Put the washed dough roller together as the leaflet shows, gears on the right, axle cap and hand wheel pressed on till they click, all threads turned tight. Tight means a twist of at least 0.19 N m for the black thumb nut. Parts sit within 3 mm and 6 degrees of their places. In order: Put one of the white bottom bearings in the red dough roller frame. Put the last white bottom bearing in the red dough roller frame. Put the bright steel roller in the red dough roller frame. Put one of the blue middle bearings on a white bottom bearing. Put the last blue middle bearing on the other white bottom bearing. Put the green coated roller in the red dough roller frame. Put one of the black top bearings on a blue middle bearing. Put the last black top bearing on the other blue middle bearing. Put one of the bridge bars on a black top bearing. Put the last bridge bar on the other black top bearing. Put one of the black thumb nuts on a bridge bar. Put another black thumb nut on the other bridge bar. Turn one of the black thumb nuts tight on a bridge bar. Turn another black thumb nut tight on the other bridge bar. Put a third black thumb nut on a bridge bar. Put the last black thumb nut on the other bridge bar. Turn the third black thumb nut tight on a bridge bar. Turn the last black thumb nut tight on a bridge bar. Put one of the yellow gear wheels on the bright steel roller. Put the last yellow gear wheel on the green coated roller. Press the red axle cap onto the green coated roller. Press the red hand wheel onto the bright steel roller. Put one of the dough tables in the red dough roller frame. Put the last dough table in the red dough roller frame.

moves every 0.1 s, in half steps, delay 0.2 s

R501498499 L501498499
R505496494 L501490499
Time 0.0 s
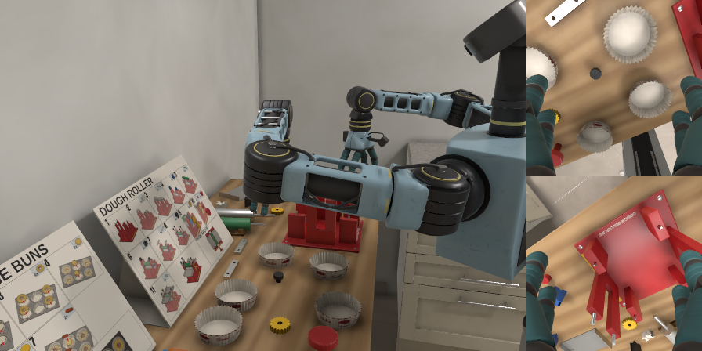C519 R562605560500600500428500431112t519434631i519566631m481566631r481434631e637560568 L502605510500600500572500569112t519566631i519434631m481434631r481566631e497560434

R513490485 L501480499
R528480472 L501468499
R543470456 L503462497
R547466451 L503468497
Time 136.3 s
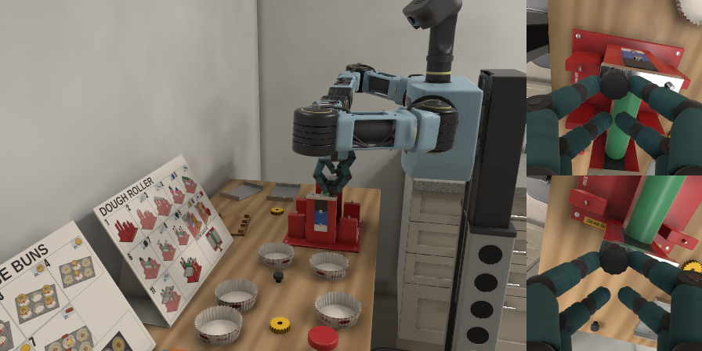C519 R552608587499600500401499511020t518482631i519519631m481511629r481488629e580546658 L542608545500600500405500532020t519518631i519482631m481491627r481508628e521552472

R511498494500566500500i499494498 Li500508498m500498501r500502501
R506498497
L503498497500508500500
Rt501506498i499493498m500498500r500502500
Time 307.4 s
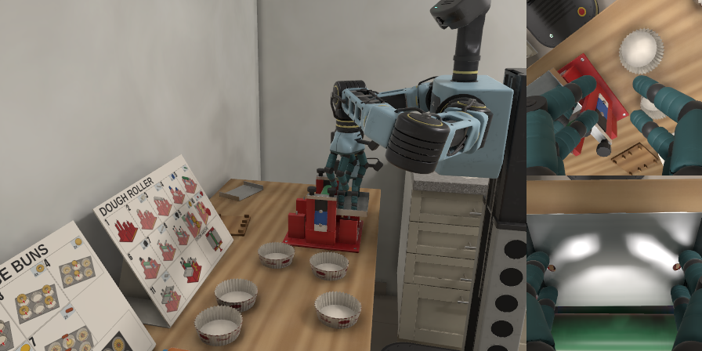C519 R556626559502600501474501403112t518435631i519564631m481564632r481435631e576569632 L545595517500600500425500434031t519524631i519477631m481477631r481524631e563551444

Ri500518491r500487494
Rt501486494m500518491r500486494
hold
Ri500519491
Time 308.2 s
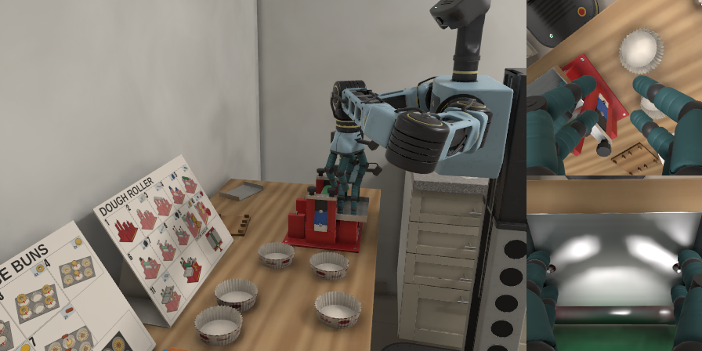C519 R556628559502600500474501404112t519435632i519564632m481564632r481435632e576570632 L545595517500600500425500434031t519524631i519477631m481477631r481524631e563551444

Rt500504500i500497499m500497499r500503499
Rt500506501i500495500m500495500r500505500
Rt500503501i500497501m500497501r500503501
Rt500515503i500478504m500478504r500522504
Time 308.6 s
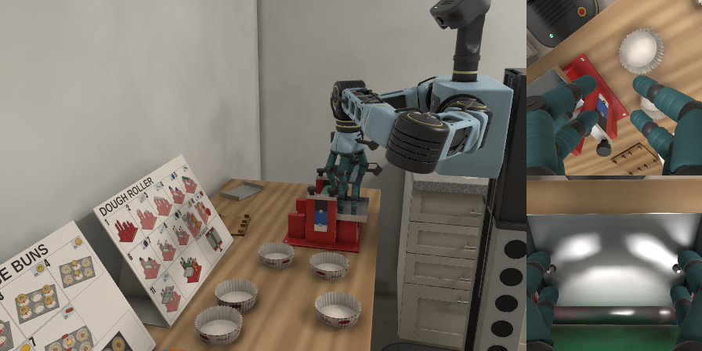C519 R556628558502600500474501403107t519439631i519562631m481562631r481438631e576570632 L545595517500600500425500434031t519524631i519477631m481477631r481524631e563551444

Rt500502500i500497500m500497500r500503500
Rt500508501i500486502m500486502r500514502
Rt500495499i500507498m500507498r500493498
Rt500496499i500507498
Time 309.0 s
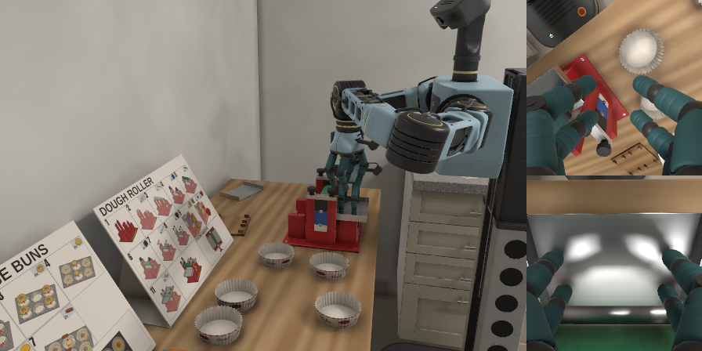C519 R556628558502600500474501403089t519446632i519551633m481552633r481449633e576570632 L545595517500600500425500434031t519524631i519477631m481477631r481524631e563551444

hold
hold
R501488501m500501499r500498499e497488497
R501472501
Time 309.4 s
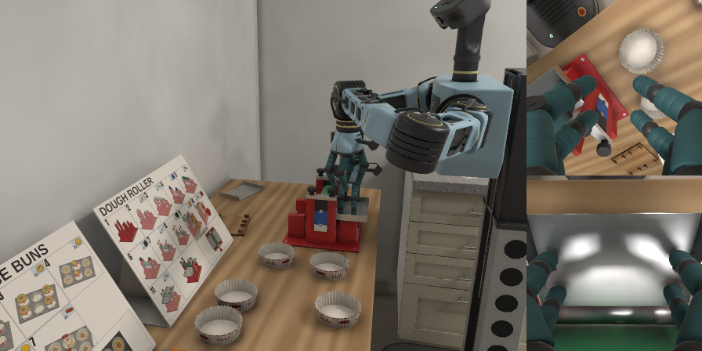C519 R556628559502600500474501403099t519442631i519557631m481558632r481443632e576570632 L545595517500600500425500434031t519524631i519477631m481477631r481524631e563551444

R501442501
R501416501
R501394501
R501382501
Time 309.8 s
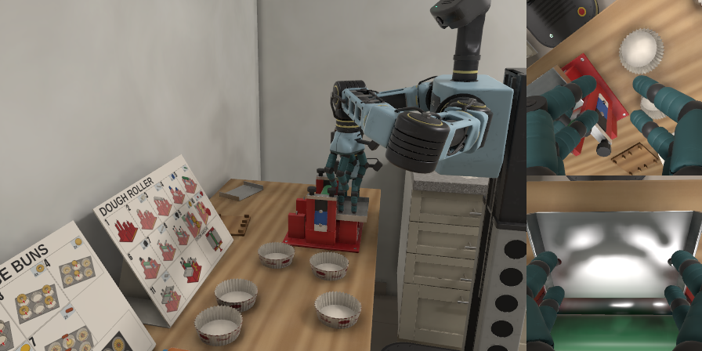C519 R556621558502600500474501403100t519442631i519558631m481558631r481442631e575566632 L545595517500600500425500434031t519524631i519477631m481477631r481524631e563551444

R504378501
R504382501
R504404501e495444493 Le499502501
R503430500e498452496
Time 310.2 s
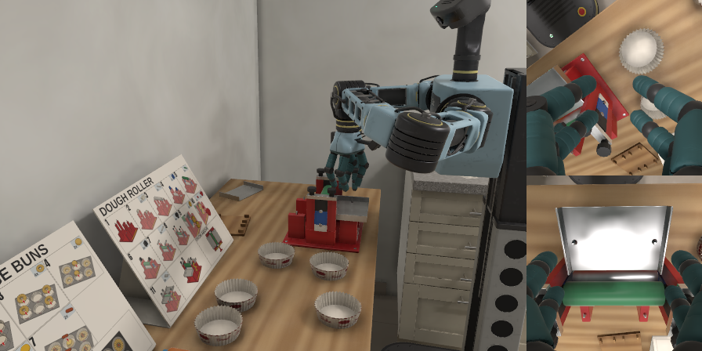C519 R556603559502600500474501403100t519442631i519558631m481558631r481442631e574559632 L545595517500600500425500434031t519524631i519477631m481477631r481524631e563551444

R503458500e500462497
Re500478497
hold
hold
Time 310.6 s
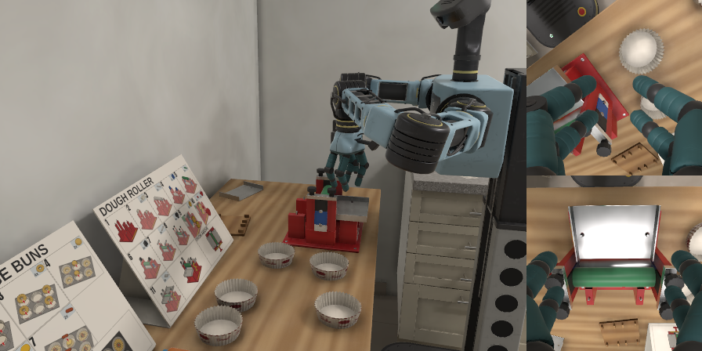C519 R556594558502600500474501403100t519442631i519558631m481558631r481442631e574552631 L545595517500600500425500434031t519524631i519477631m481477631r481524631e563551444

hold
hold
B504501503
B513502512
B525505522
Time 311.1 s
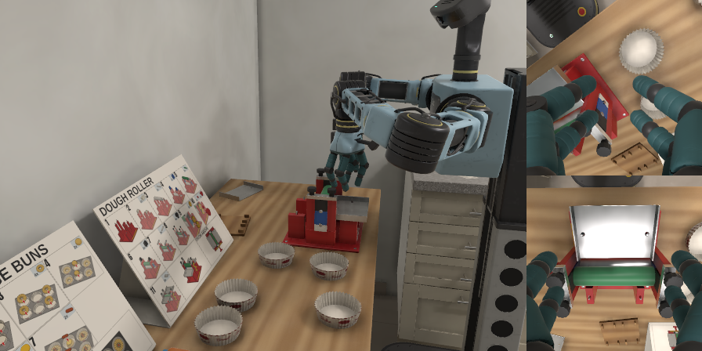C519 R556594558502600501474501403100t519442631i519558631m481558631r481442631e573551631 L545595517500600500425500434031t519524631i519477631m481477631r481524631e563551443

B530506526
B525505521
B514502512
B510501512
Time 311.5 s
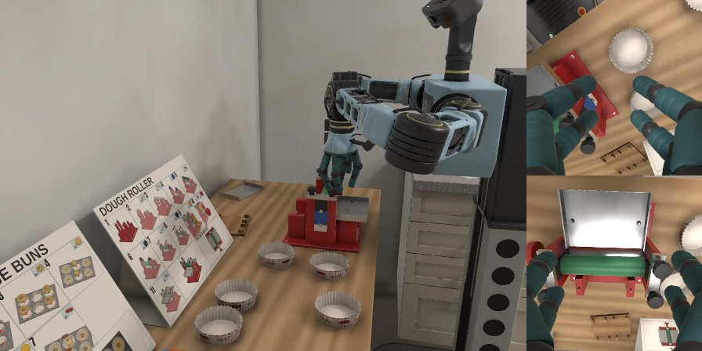C519 R545594554502600501480501402100t519442631i519558631m481558631r481442631e558552627 L537595512500600500429500430031t519524631i519477631m481477631r481524631e559551440

B518502525
B531504542
B541506556
B547507562
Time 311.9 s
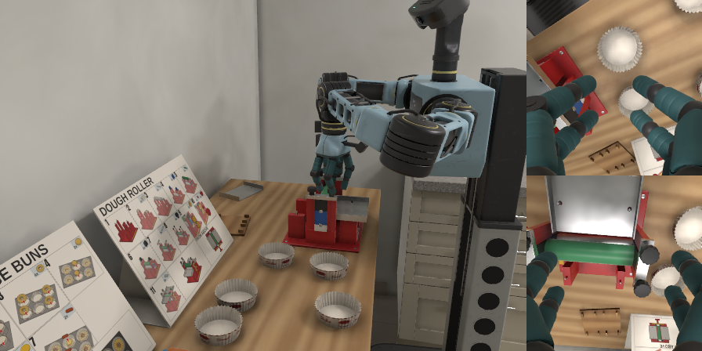C519 R541593550501600501485501401100t519442631i519558631m481558631r481442631e545551623 L536594508499600500433499426031t519524631i519477631m481477631r481524631e559551435

B548507563
B543506556
B533505544
B520503527
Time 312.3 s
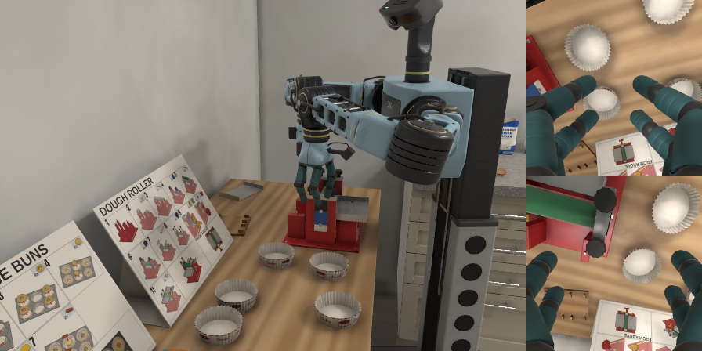C519 R519595534503600501503501400100t519442631i519558631m481558631r481442631e514552607 L521596492501600500447501415031t519524631i519477631m481477631r481524631e561551425

hold
hold
hold
hold
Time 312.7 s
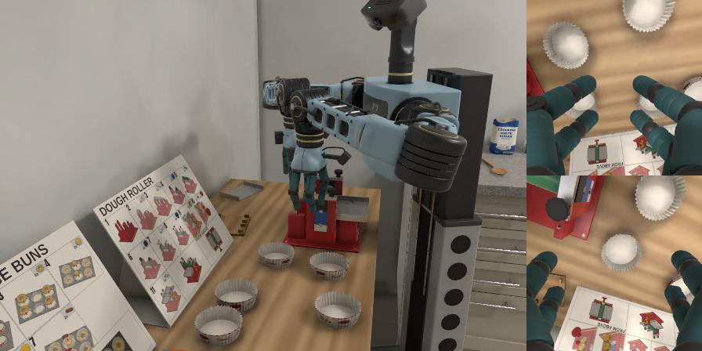C519 R515594527502600501510501400100t519442631i519558631m481558631r481442631e506551602 L519595485500600500453500412031t519524631i519477631m481477631r481524631e562551423

hold
hold
hold
hold
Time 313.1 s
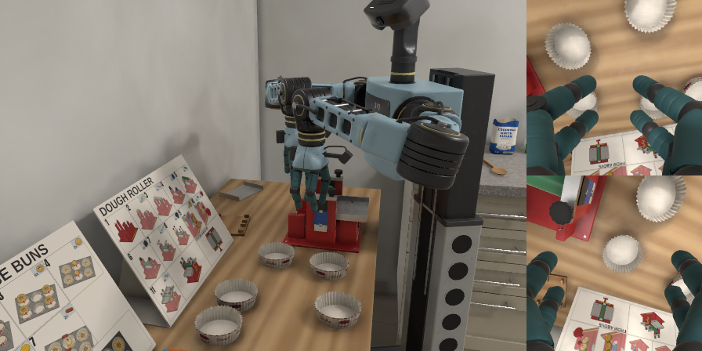C519 R515594528502600501509501400100t519442631i519558631m481558631r481442631e506552602 L519595485500600500453500412031t519524631i519477631m481477631r481524631e562551423

R499502516500502500500t500499500i500501500m500501500r500499500
R492508533500506500500
R479516565500510500500
R466524596500516500500
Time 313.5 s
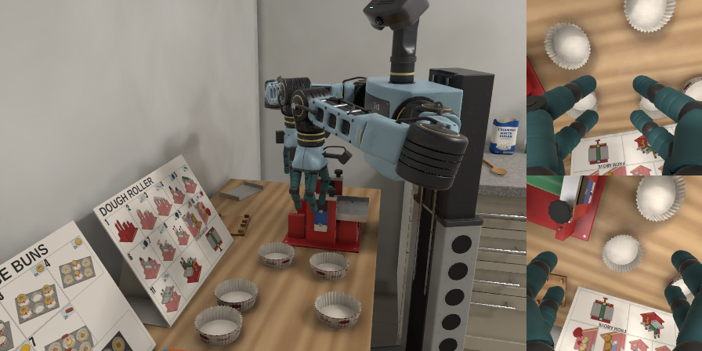C519 R515594529502600501509501400101t519442631i519558631m481558631r481442631e506552604 L520595485500600500453500412031t519524631i519477631m481477631r481524631e562551423

R456532628500520500500
R451538648500524500500
R448542658501526501500
R446542662501526501500e562516649
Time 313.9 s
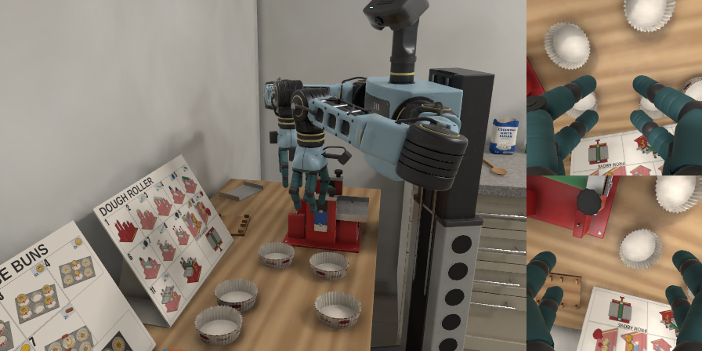C519 R509598543502600500501500400102t519441631i519559631m481559631r481441631e508556621 L519595485500600500453500412031t519524631i519477631m481477631r481524631e562551423

R445542664501528501500
R445544667501528501500
R445544667501528501500
R445544667503528500500
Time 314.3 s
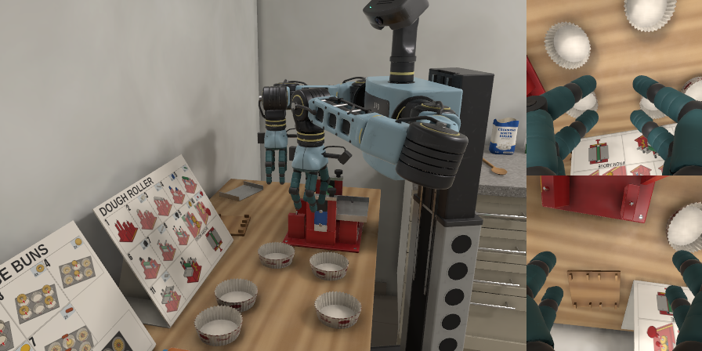C519 R500605568501600499486500401102t519441631i519559631m481559631r481441631e519558644 L519595485500600500453500412031t519524631i519477631m481477631r481524631e562551423

R445542667503526500500
R445544667501526501500
R445544667501526501500
R444544665503528503500
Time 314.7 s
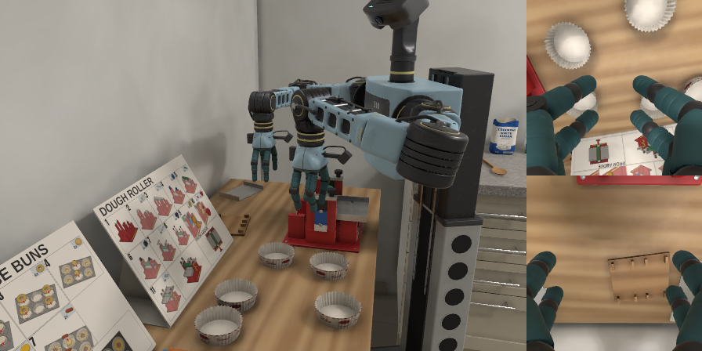C519 R491612593502600499472500404102t519441631i519559631m481559631r481441631e533560659 L519595486500600500453500412031t519524631i519477631m481477631r481524631e562550423

R444542665503528503500
R444542665503528503500
R444542665501528501500
R445542664501528501500
